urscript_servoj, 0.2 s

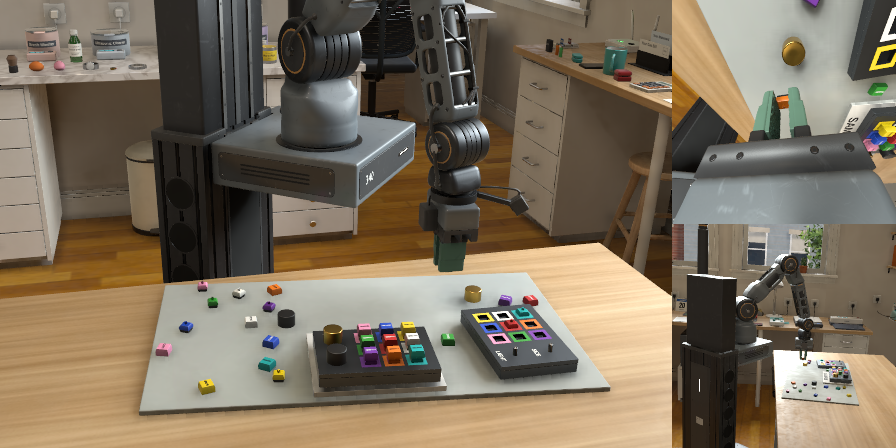R joints 30 38 125 -1 17 -63, 366 -174 870, 0 0 -100, 57 -82 0, 14. Torso joints 572. Base. Camera 664 -1268 1392, -38 84 -38, 91 41 1
servoj([0.5162, 0.6548, 2.1887, -0.0149, 0.2982, -1.1071])
rq_move(216)
set_torso([0.572])
set_base([0.000, 0.000, 0.0000])

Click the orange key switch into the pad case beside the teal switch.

servoj([0.5092, 0.7108, 2.0083, -0.0103, 0.4221, -1.1137])
rq_move(254)
set_base([0.000, 0.000, -0.0005])
